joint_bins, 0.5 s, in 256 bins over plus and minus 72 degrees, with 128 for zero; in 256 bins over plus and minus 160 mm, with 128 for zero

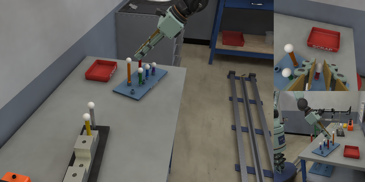R joints 22 33 123 125 21 31, 827 -215 1018, 64 6 -77, 9 -100 0, 22. Torso joints 143. Camera 583 797 1531, 20 -79 -57, -97 -25 0

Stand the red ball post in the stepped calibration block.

128 123 127 113 126 143 0 128
